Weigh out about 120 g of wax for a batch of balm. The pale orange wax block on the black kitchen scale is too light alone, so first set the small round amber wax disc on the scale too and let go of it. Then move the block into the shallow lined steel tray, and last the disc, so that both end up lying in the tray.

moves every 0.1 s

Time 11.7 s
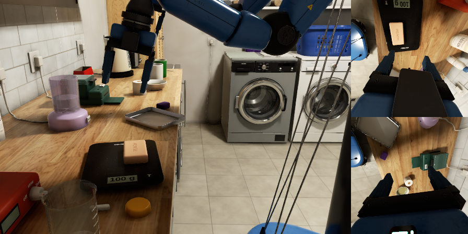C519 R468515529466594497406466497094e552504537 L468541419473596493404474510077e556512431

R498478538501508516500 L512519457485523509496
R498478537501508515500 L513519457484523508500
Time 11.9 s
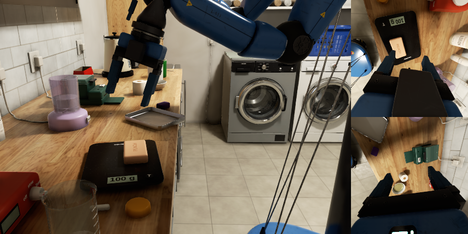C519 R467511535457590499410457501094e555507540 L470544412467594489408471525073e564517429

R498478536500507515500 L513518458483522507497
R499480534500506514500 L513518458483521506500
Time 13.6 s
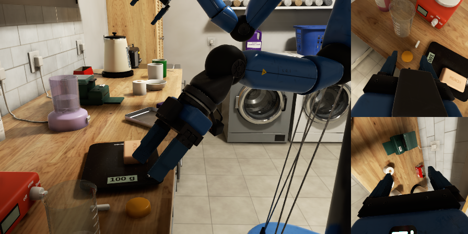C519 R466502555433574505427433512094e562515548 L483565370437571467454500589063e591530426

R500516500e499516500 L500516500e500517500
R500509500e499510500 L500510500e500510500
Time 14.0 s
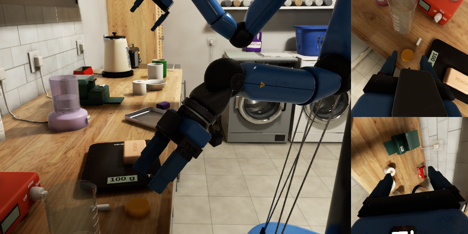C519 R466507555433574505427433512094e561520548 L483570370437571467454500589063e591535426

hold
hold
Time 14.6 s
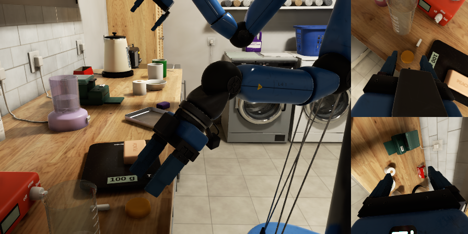C519 R466507555433574505427433512094e562520548 L482571369437571467453500589063e589534425

L490515493
L493515495
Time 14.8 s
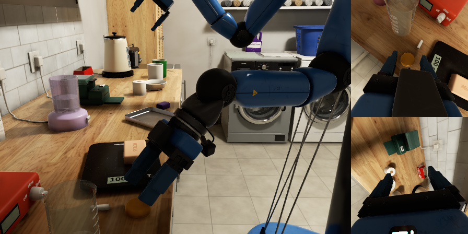C519 R466507555433574505427433512094e562520548 L479574368438571467454500589063e586533424

L497514498
L499511499
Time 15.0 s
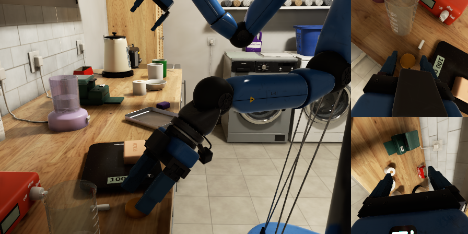C519 R466507555433574505427433512094e562520548 L478579367438571467454500589063e585533423

L500509500
hold
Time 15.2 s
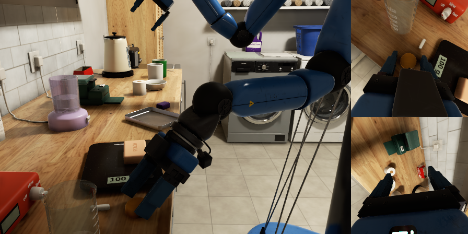C519 R466507555433574505427433512094e562520548 L478581366438571467453500589063e585533423

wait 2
L500500500500500500460
L500500500500500500460
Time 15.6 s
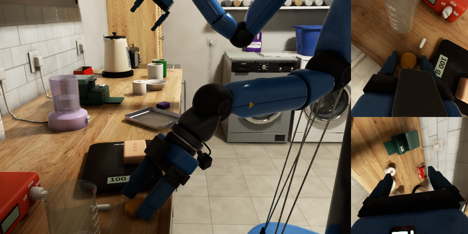C519 R466507555433574505427433512094e562520548 L478581367437571467453500589063e585533423

L500500500500500500460
hold
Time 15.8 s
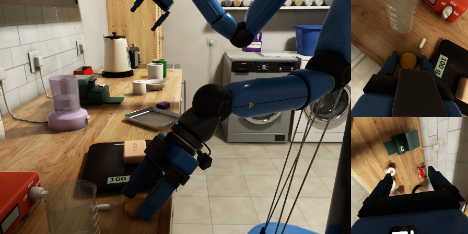C519 R466507555433574505427433512094e562520548 L478581367437571467454500589057e585533423

hold
L501499500500500500460
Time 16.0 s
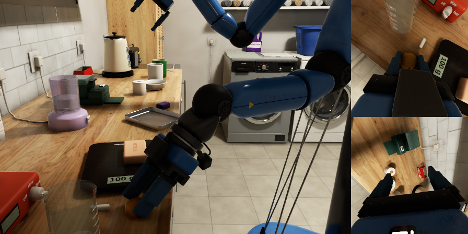C519 R466507555433574505427433512094e562520548 L478581367437571467454500589045e585533423

L501499500500500500490
L500500500500500500490
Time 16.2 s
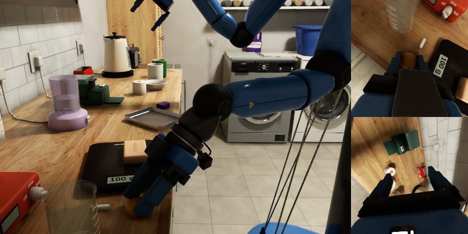C519 R466507555433574505427433512094e562520548 L478581367438571467454500589045e585533423

L500497500500500500490
L500492500
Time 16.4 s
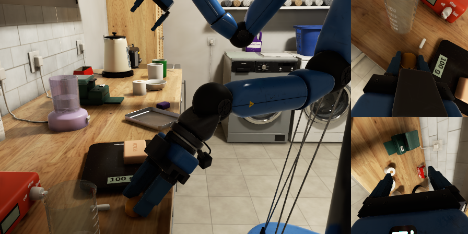C519 R466507555433574505427433512094e562520548 L478580367438571467454500589045e585533423

L500487500
L500482500
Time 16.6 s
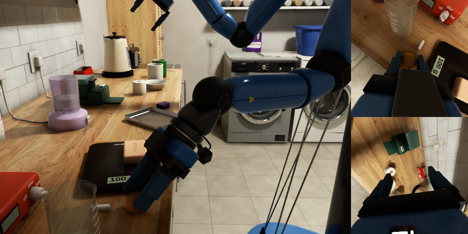C519 R466507555433574505427433512094e562520548 L478577366438571467454500589045e585533423

L500480500
L500482500
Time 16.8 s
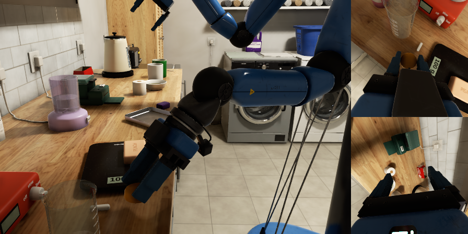C519 R466507555433574505427433512094e562520548 L478573367438571467454500589045e585533423

L500487500
L500494500
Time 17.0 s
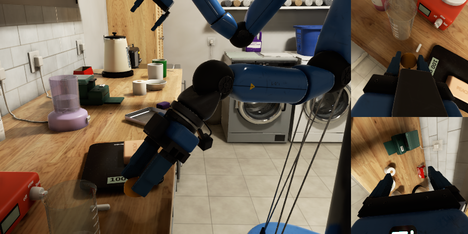C519 R466507555433574505427433512094e562520548 L478570367438571467454500589045e585533423

L500498500
hold
hold
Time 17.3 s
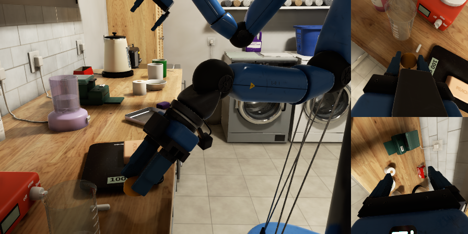C519 R466507555433574505427433512094e562520548 L478570367438571467454500589045e585533423

L496499509
L490498519500502500500
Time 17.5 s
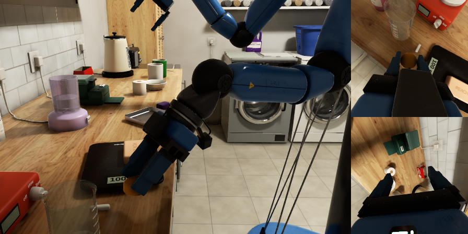C519 R466507555433574505427433512094e562520548 L477570368437571467453500589045e585533424

L484497529500503500500
L480496537500504500500
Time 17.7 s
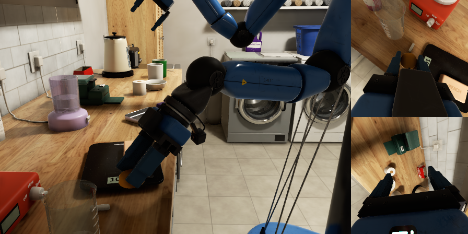C519 R466507555433574505427433512094e562520548 L473569374437571469456500590045e584532425

L477496541500504500500
L476496543500504500500
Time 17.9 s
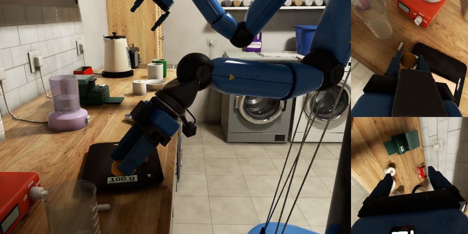C519 R466507555433574505427433512094e562520548 L468569383436571470458500591045e581532427

L477496542500504500500
L478496539501504500500
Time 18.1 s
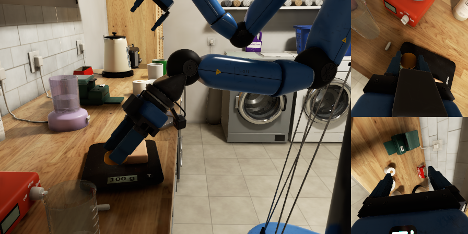C519 R466507555433574505427433512094e562520548 L464568391435571471460501592045e578531429

L480497536501504501500
L483499532500504500500
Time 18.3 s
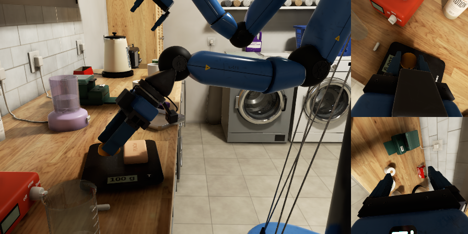C519 R466507555433574505427433512094e562520548 L458567401434571474464500593045e575530430

L486505526500503500500
L488511521500502500500
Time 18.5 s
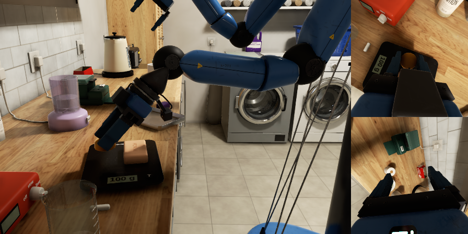C519 R466507555433574505427433512094e562520548 L455568406434571475466500594045e573529432

L493515513
L497516506500501501500
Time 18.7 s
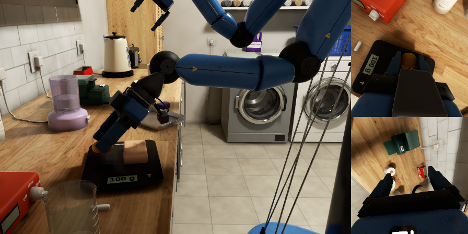C519 R466507555433574505427433512094e562520548 L453571410434571476467501594045e571528432

L500514501
L501511500500500500513
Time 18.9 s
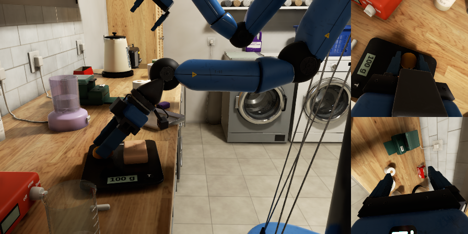C519 R466507555433574505427433512094e562520548 L452575411433570477467500594045e571528432

hold
hold
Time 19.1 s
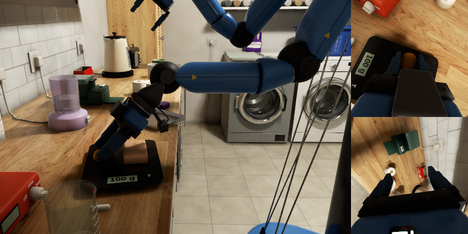C519 R466507555433574505427433512094e562520548 L453577411433571476467500594045e571528432

L501500500
hold
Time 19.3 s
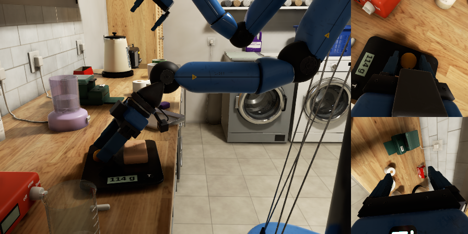C519 R466507555433574505427433512094e562520548 L453577411433571476467500594058e571528432

hold
hold
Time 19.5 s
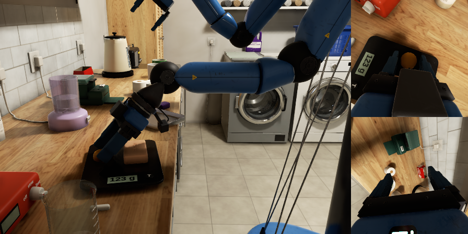C519 R466507555433574505427433512094e562520548 L453577411433571476467500594058e571528433

hold
L500490500
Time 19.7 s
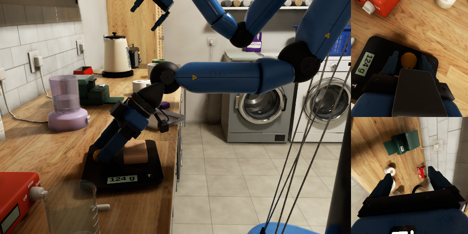C519 R466507555433574505427433512094e562520548 L453577411433571476467500594058e571528432

L501481500501498499500
L506478502504489496500
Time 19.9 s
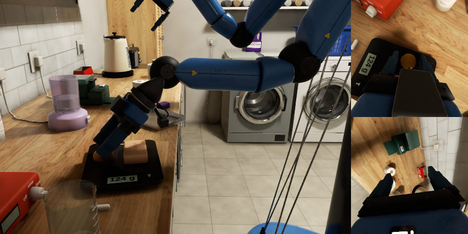C519 R466507555433574505427433512094e562520548 L453574411433571476467500594058e571528433

L511480504507479493504
L513486505508473492500
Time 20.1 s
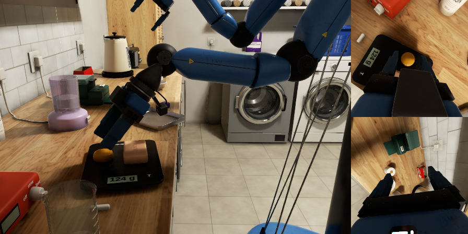C519 R466507555433574505427433512094e562520548 L455568411442576470452497588058e569527434

L514492505507470492500
L515497505504469493500
